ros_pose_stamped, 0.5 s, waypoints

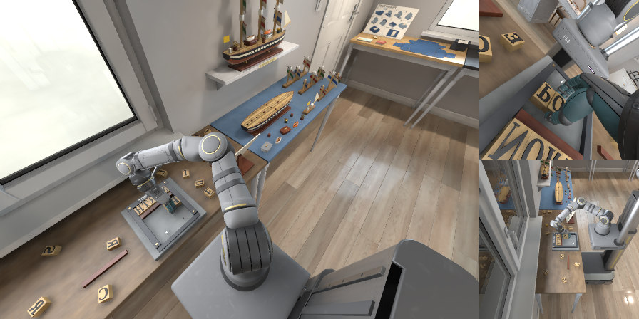R 413 43 40, 0 -1 -100, -100 -1 0, 34, tips 13 15 104, 18 61 105, 4 62 105. Base. Head -48 50. Camera -8 101 698, 43 -48 -76, -75 -67 0
pose: {position: {x: 0.4128, y: 0.0429, z: 0.0397}, orientation: {x: 0.711, y: -0.704, z: 0.003, w: 0.002}}
gripper: {position: 0.0336}
thumb: {thumb_x: 0.0126, thumb_y: 0.0152, thumb_z: 0.1042}
index: {index_x: 0.0180, index_y: 0.0612, index_z: 0.1054}
middle: {middle_x: 0.0040, middle_y: 0.0616, middle_z: 0.1053}
base: {forward: 0.0000, left: 0.0000, turn_left: 0.000}
head: {pan: -0.843, tilt: 0.865}

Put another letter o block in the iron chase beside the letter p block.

pose: {position: {x: 0.4130, y: 0.0405, z: 0.0363}, orientation: {x: 0.710, y: -0.704, z: 0.003, w: 0.001}}
gripper: {position: 0.0408}
thumb: {thumb_x: 0.0125, thumb_y: 0.0120, thumb_z: 0.1044}
index: {index_x: 0.0179, index_y: 0.0655, index_z: 0.1055}
middle: {middle_x: 0.0039, middle_y: 0.0658, middle_z: 0.1054}
head: {pan: -0.842, tilt: 0.864}
